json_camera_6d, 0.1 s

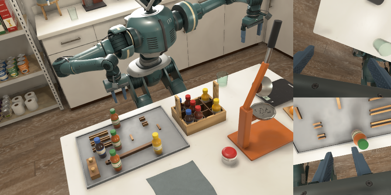R -130 5 1317, 16 78 61, -92 34 -19, 39. L 584 -341 1482, 15 78 61, -85 41 -32, 110. Base. Camera 1720, -15 -78 -61
{"right": {"position": [-0.130, 0.005, 1.317], "rotation": [0.360, 0.527, -0.770, -0.919, 0.343, -0.195], "gripper": 0.039}, "left": {"position": [0.584, -0.341, 1.482], "rotation": [0.500, 0.468, -0.729, -0.853, 0.413, -0.320], "gripper": 0.110}, "base": [0.000, 0.000, 0.000]}

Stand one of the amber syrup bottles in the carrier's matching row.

{"right": {"position": [-0.168, 0.027, 1.330], "rotation": [0.362, 0.528, -0.768, -0.919, 0.339, -0.200], "gripper": 0.039}, "left": {"position": [0.583, -0.341, 1.482], "rotation": [0.500, 0.468, -0.729, -0.853, 0.414, -0.319], "gripper": 0.110}, "base": [0.000, 0.000, 0.000]}
